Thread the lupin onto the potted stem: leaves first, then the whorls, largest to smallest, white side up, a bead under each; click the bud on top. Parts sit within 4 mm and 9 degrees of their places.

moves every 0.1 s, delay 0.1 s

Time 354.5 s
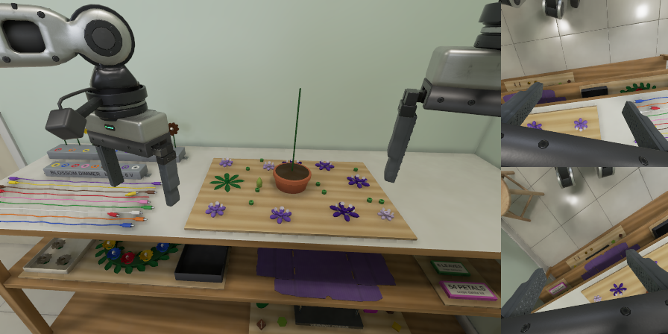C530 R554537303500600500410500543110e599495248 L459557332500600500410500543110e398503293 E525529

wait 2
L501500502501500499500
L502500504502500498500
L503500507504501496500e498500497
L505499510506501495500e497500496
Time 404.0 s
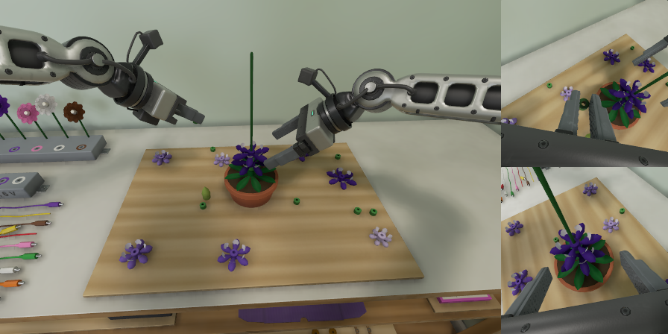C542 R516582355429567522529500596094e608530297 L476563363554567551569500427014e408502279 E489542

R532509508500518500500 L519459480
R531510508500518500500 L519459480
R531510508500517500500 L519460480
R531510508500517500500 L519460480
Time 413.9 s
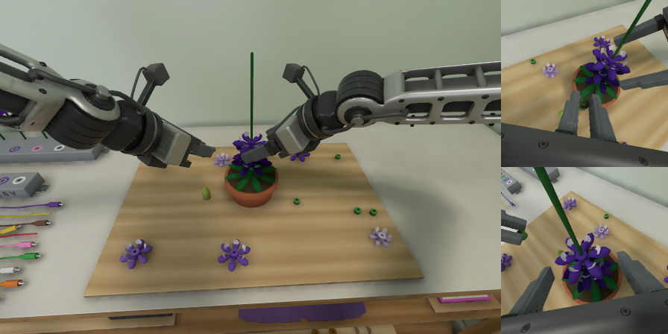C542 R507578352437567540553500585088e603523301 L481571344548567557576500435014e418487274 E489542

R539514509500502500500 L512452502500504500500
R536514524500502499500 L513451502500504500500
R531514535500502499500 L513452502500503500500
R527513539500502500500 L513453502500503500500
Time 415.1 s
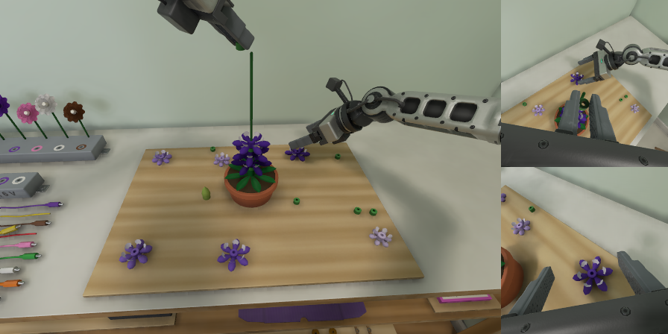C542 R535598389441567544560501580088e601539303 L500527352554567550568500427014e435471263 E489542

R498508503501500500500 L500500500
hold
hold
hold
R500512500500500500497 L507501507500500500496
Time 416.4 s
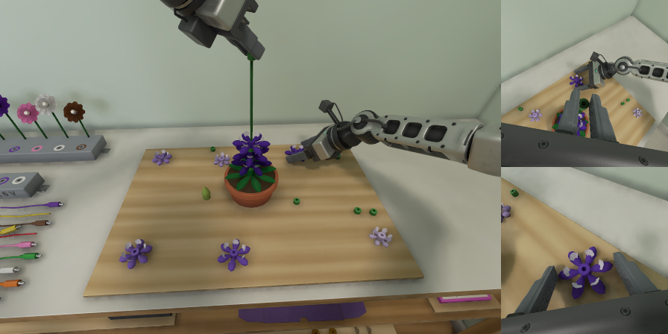C542 R535611391441567545560500580078e595548305 L503533356554567551568500427014e437475269 E489542

R500500500500500500497 L500549500
L500555500
L500554500
R500500500500500500497 L500549500
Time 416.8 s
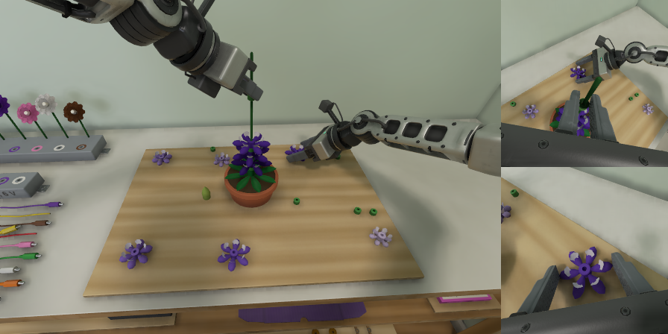C542 R535611391441567545560500580072e596548305 L503552356554567551568500427014e436482276 E489542

R500498500 L500541500
R500487500 L500527499
R499476499 L500514499500500500510
R499475498 L500505500500500500506
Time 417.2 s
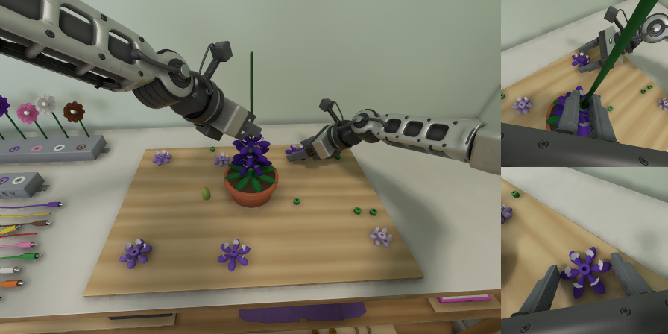C542 R534609391441567545560500580070e596547305 L503570356554567551568500427014e435491283 E489542

R499481497
R499490498 L500500500
hold
R500500500
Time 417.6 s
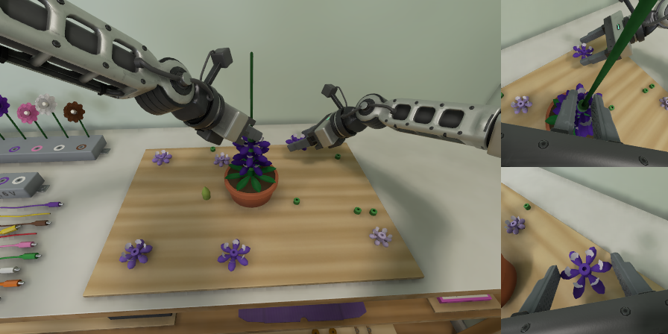C542 R534601390441567545560500580070e599542304 L503571356554567551568500427020e435492284 E489542

hold
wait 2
R499487498e503488499 L492496491500504500500
R497472494 L483491480500509500528
R493459489500499500500 L475485470500513500500
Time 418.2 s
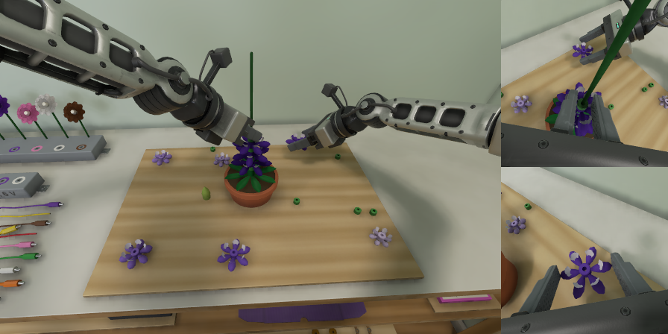C542 R534597389441567545560500580070e600538304 L501570353556567548565500424020e428491282 E489542

R491455484500498500500 L471485464500517500540
R491451481500498500500 L471489459500518500532
R490451480500498500500 L474497456500518500500
R489451480500498500500 L487512457500518500500
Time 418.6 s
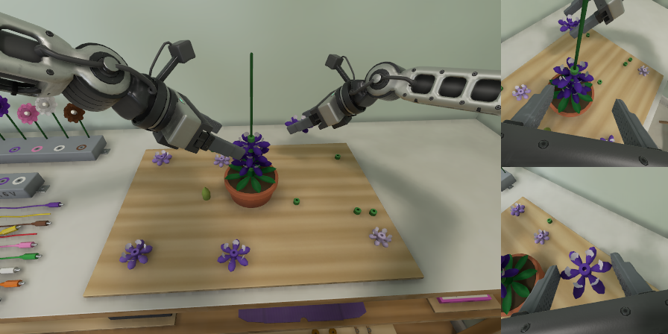C542 R531580383440567544559500581070e604530301 L491565339565567536548500412080e411493275 E489542

R489452480499498500500 L500528461499519500500e479526499
R490453480499498500500e505479491 L510537465499519500500e491529510
R490452480500498500500e503479492 L516540467500518500500e498531515
R489451480500498500500e502481493 L517541470500518500500e502533518
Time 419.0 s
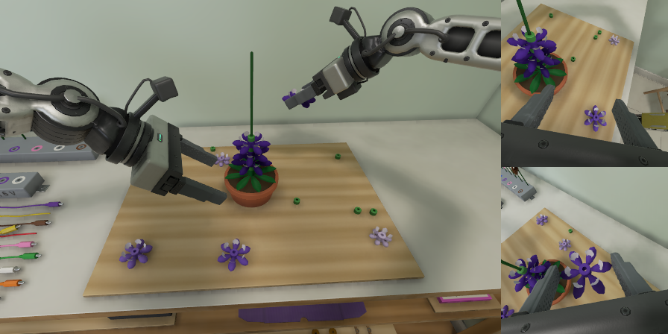C542 R526559374439567542557500582070e607520297 L489575322572567517523500403080e400503273 E489542

R489452480500498501500e500483494 L517542473499517500500e506535519
R487453480500498501500 L512540482500515500500e506535516
R484456480500498500500 L505535491500513500500e505533512
R479465481500498500500 L500526498500510500500e504525508
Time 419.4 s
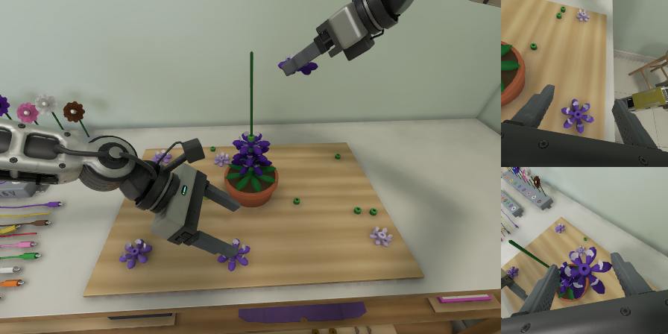C542 R521538366438567541555500584070e607512294 L496592311574567498498500400080e402518281 E489542

R476478484 L498518502500506500500e503517505
R478489490 L498508503e500508501
R483496494 L499502501500501500500e501503501
R491500497
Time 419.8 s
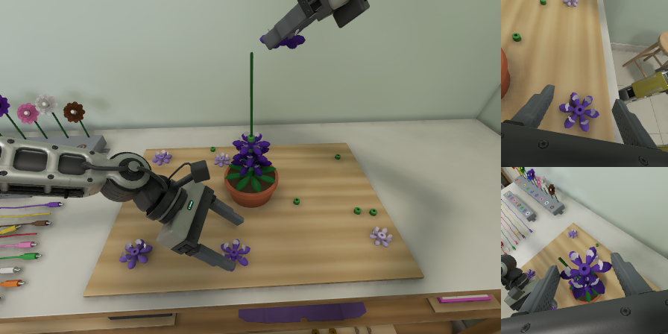C542 R512527359437567540553500585070e603506295 L495601311574567491487500401080e403526283 E489542

R497500499500499500500
hold
hold
R488500496
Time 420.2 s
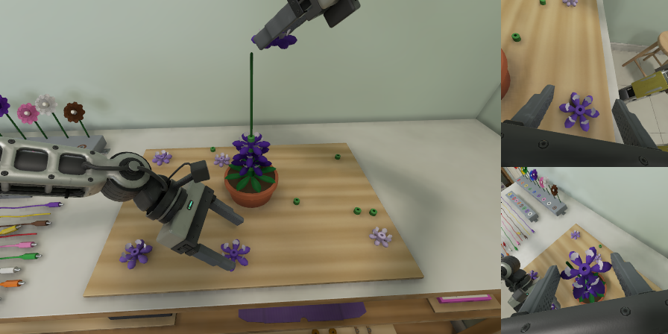C542 R510527358437567539553500585070e602505296 L495601311574567490487500401080e403526283 E489542

R478500493
R477501493
R485502495
R493504497
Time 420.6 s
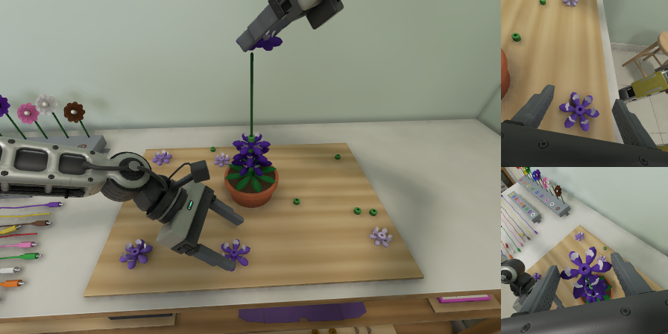C542 R502528356437567539552500585070e598503298 L495601311574567490487500401080e404526283 E489542

R498506499
R499509500
R500511500
R501517500
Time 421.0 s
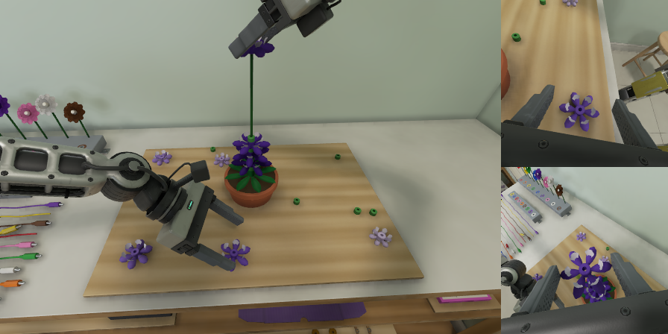C542 R501531355437567539552500585071e598504298 L495601311574567490487500401080e403526283 E489542

R501523500
R500535500
R500546500
R500552500e501513504
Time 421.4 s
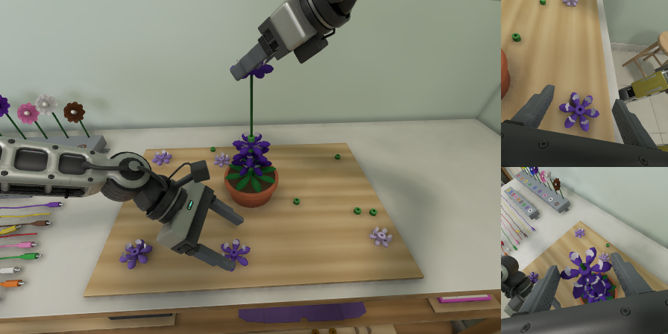C542 R501540355437567539553500585070e599507299 L495601311574567490487500401080e403526283 E489542

R500551500
R500545500
R500539500
R500526500
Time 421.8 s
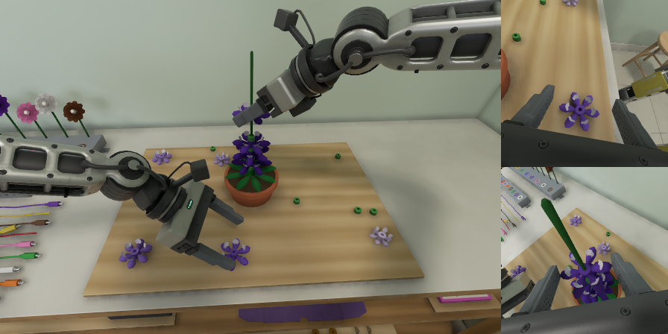C542 R501563355437567539553500585070e599514302 L495600311574567490487500401080e403526283 E489542

R500514500500500500511
hold
R500501500
hold
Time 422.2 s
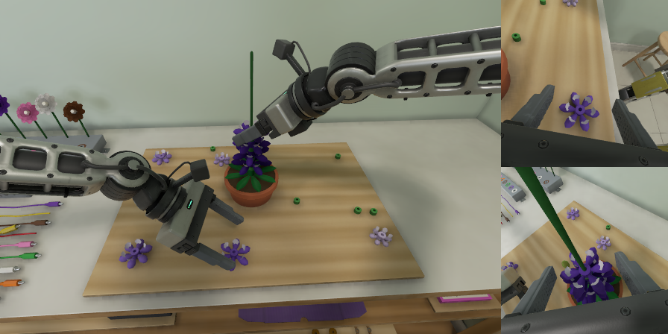C542 R501569355437567539552500585081e599516303 L495600311574567490487500401080e403526283 E489542

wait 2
R510498493
R521498487500500500481
R530508486500499500500
R532521487500497500460e524512480
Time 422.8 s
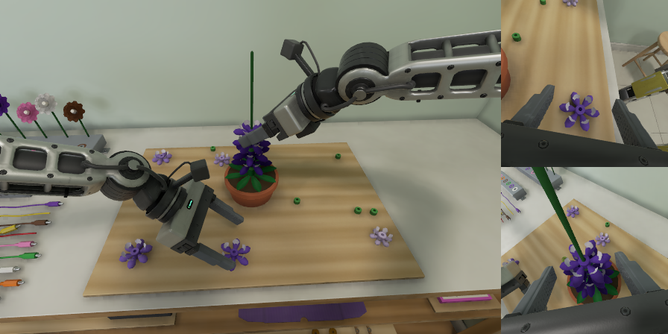C542 R505568353437567539553500585073e603516299 L495600311574567490487500401080e403526283 E489542

R530532489499497500464
R527537492500497500500
R526540494500497500500
R525540495500497500500
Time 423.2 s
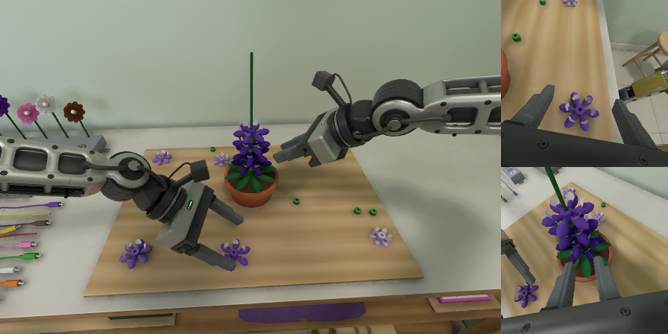C542 R518581348435567537549500587026e612523291 L495601311574567490487500401080e403526283 E489542

R520536496500497499500
R515531497500498499500
R508523498
R503516499
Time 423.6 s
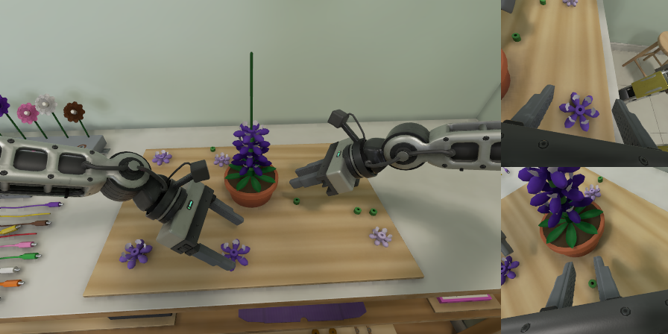C542 R527598346434567534546500589026e616531288 L495601311574567490487500401080e403526283 E489542

R500508500
R500503500
hold
hold
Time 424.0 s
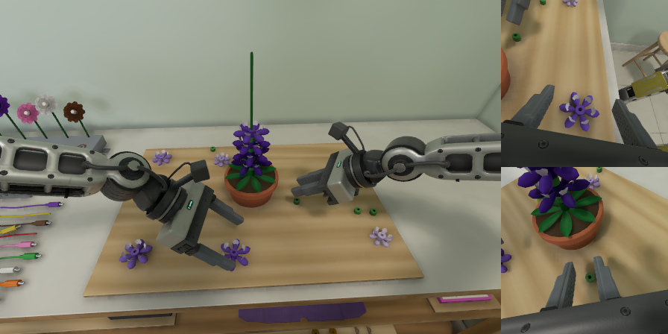C542 R528601346434567534545500589026e616532288 L495601311574567490487500401080e403526283 E489542

R500511501
R500523501
R500525500e496515504
R500519500e498513502
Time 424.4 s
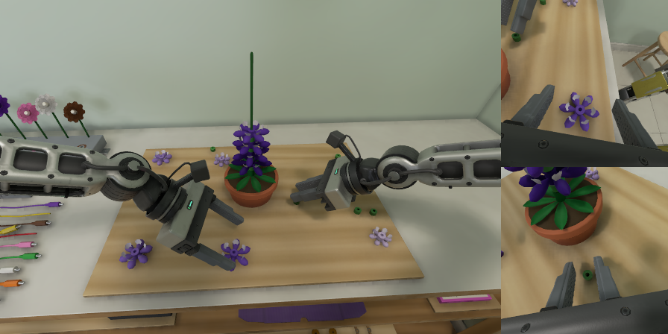C542 R527607346434567534545500589026e614533290 L495601311574567490487500401080e403526283 E489542

R501512500e498506502
R500505500
hold
hold
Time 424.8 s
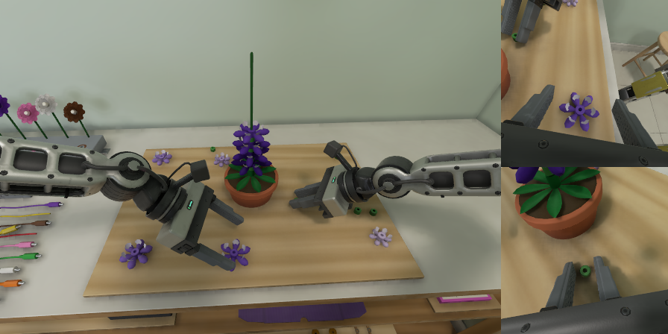C542 R528611346434567534545500589026e614537291 L495601311574567490487500401080e403526283 E489542

R500500500
R500500500500500500485
hold
hold
hold
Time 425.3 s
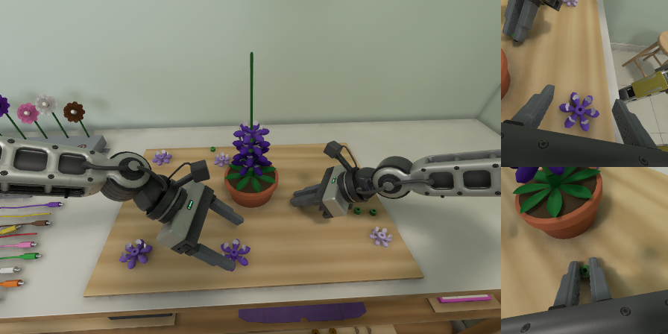C542 R528611346434567534545500589014e613537291 L495601311574567490487500401080e403526283 E489542

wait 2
R500487500
R500474501
R498461501
R496454501
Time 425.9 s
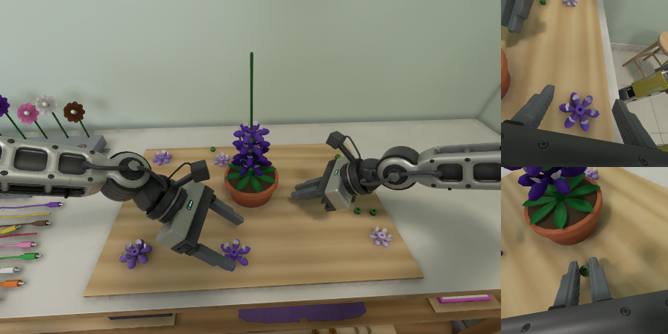C542 R527604346434567534546500589014e615535289 L495601311574567490487500401080e403526283 E489542

R494451502
R493451503
R492451503e501485498
R491452503e498484501
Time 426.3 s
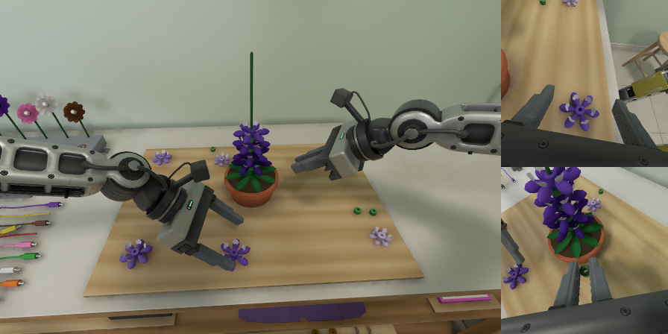C542 R525580347434567534546500589014e617528286 L495601311574567490487500401080e403526283 E489542

R491452503e497484502
R491452503
R492451504
R492451504
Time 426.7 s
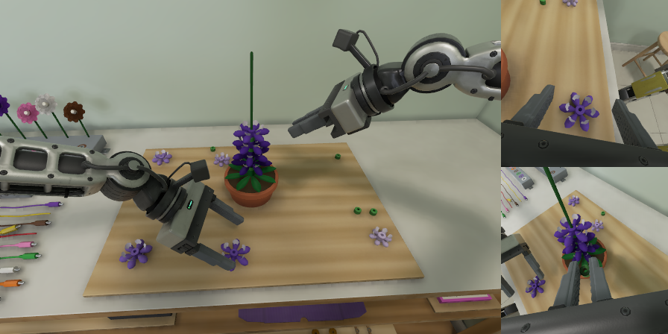C542 R521562348434567534545500589014e616523287 L495601311574567490487500401080e403526283 E489542

R491451504
R490452504
R489453504e487479508
R486455505e485478509
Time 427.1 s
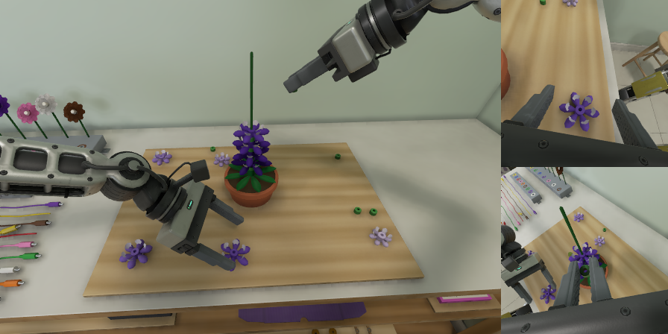C542 R517540350434567534545500589014e612516290 L495601311574567490487500401080e403526283 E489542

R481465506e481480512
R477478507
R479490507
R484497505
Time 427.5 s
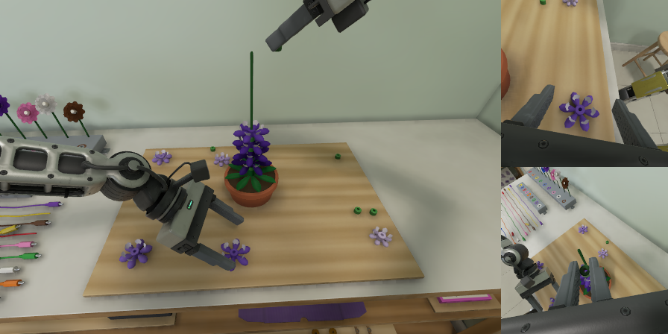C542 R509527352434567534545500589014e605508294 L495601311574567490487500401080e403526283 E489542

R492500503
hold
hold
R500500500
R498501501 L500502500500500500497
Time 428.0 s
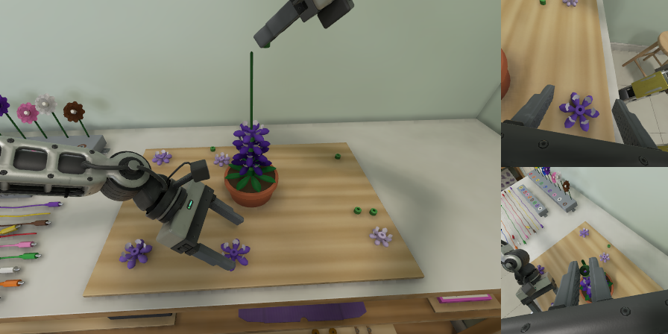C542 R506527353434567534545500589014e601506297 L495601311574567490487500401080e403526283 E489542

R490501503 L500512500500500500496
R483502505 L500521500
R486504504 L500523500500500500497
R495506502 L500519500
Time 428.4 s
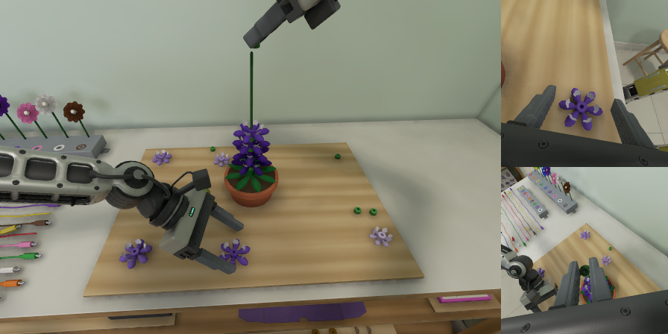C542 R501528355434567534545500589014e598505299 L495607311574567490487500401073e404529284 E489542

R500508500 L500512500500500500497
R500511500 L500505500
R500516500 L500501501500500500497
R501521500
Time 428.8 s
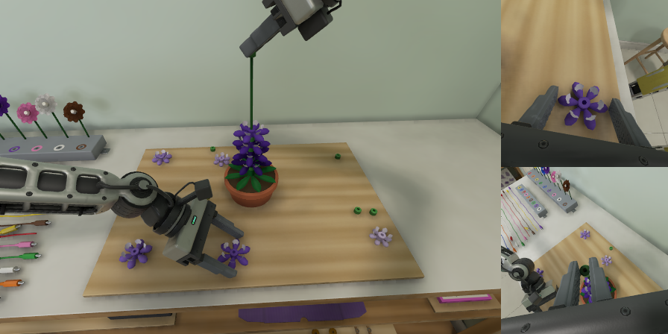C542 R501533355434567534545500589014e598507300 L495611311574567490487500401068e405534284 E489542

R500531500 L500500500500500500497
R500540500e504512502
R500544500e504512502
R500544500e502513503
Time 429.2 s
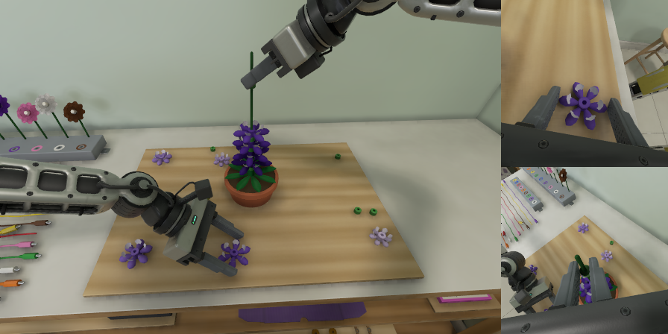C542 R501546355434567534545500589014e599511300 L495611311574567490487500401066e405534284 E489542

R500541500e501512503
R500534500 L500498500500500500497
R500522500 L500488500500500500496
R500512500500500500507 L500477501500499500509
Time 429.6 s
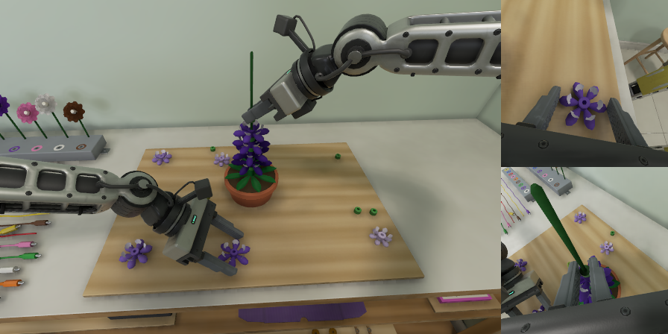C542 R501562355434567534545500589014e600516302 L495610311574567490487500401064e404534284 E489542

L500475502500499500497e497479497
R500501500 L500481502500499500509e500484499
L500490501
L500496501
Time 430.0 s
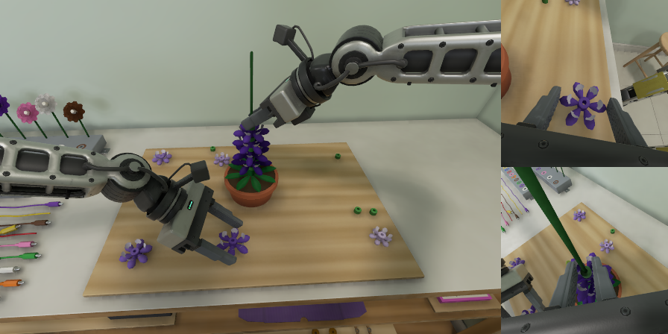C542 R501565355434567534546500589021e600517302 L495601312574567491488500401064e404527283 E489542

hold
hold
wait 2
R512497498 L500488502
R525496497500500500503 L500473505
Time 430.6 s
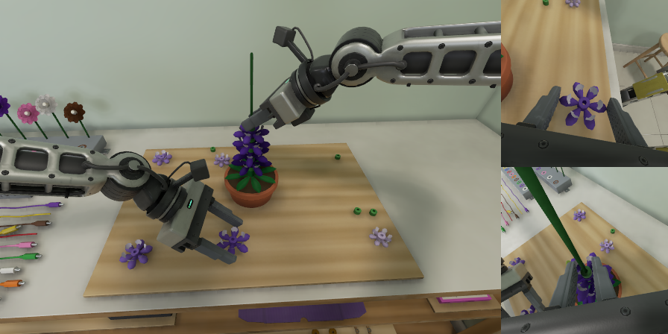C542 R501565355434567534545500589021e600517302 L495601312574567491488500401064e403526283 E489542

R536504502 L501460510500497500500
R541516508500501500503 L500454514500495500500
R541524514500505500500 L500451517500494500500e502468492
R540526518500508500500 L500451519500493500500
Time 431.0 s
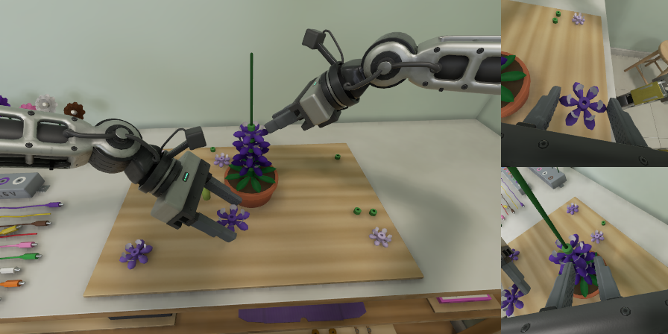C542 R514567356434567534546500589027e609522295 L495586316574567494492500400064e403517281 E489542

R538526521499509500500 L501452519499492500500
R538526523500509500500 L500451519500492500500
R537525524500509500500 L500451519500493500500
R537525524500509500500e503506497 L500451519500493500500e508475491
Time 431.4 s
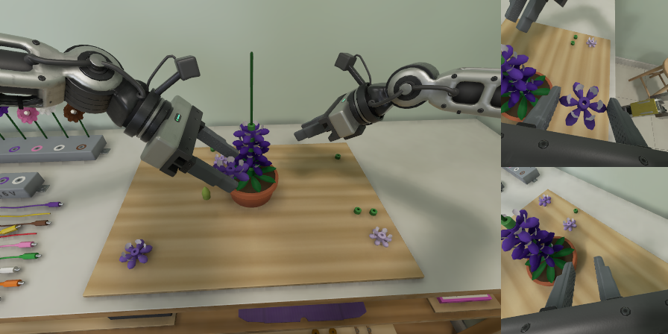C542 R531578365439567542557500582027e614528290 L495564324574567502503500400064e404504277 E489542

R536525525500509500500 L501452519500493500500e510475492
R537524525500510500500 L501452519500493500500e511478493
R537525525500509500500 L502452521500492500500e513481495
R535525525500508500500 L503455523500493500500e516484498
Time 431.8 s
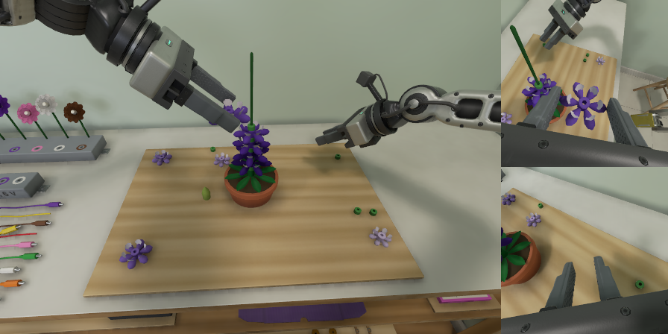C542 R549590377446567551569501573027e614532290 L495540333573567511515500401064e410492273 E489542

R531522523500505499500 L506466526501495500500e520489505
R525518519 L509478527501496500500
R518514514 L510490522
R511510510 L508497516
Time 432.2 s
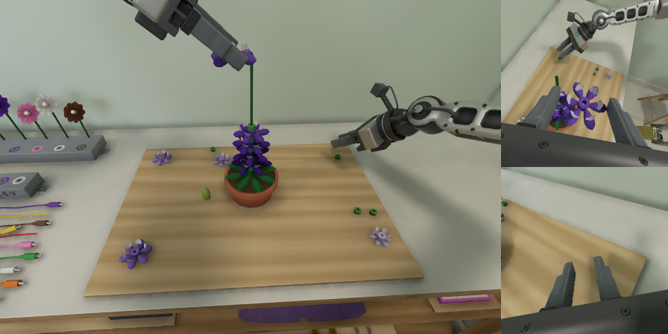C542 R562599386449567554573500569027e612538292 L498527344572567517523500403064e418489276 E489542

R505504506 L504500509500500499500
hold
hold
hold
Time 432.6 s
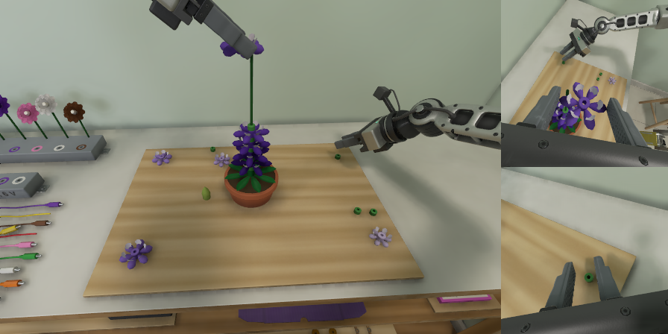C542 R564601388449567554573500569027e611539293 L500527347573567517523500403064e420490278 E489542

R499513500 L504500510
R499524500 L509501519
R500526500 L511503518
R501519500 L508502512
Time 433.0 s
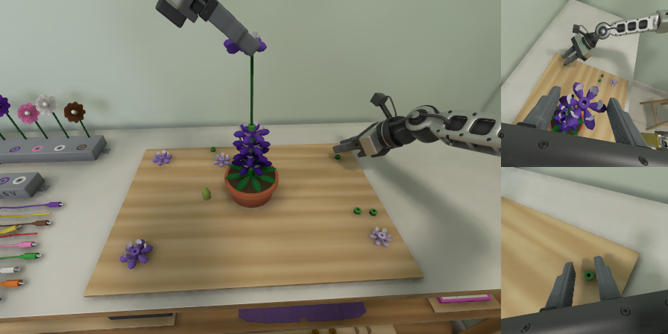C542 R563606388449567554573500569027e610542294 L502527351573567517523500403064e424492281 E489542

R499511499 L503503506
R500505500501500500485 L500505503
L500509501
L500511500
